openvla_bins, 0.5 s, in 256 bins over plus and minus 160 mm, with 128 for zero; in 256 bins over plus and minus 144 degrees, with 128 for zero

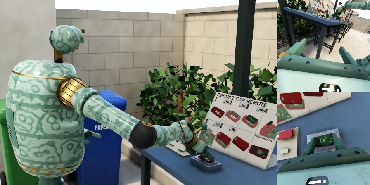R 304 283 1379, 64 60 48, 48 18 -86, 55. L -268 280 1847, 86 18 -47, -50 18 -85, 110. Base. Camera 1476, 1 -98 -20

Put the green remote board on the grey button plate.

126 113 133 128 128 128 43 128 128 128 128 128 128 255 128 128 128
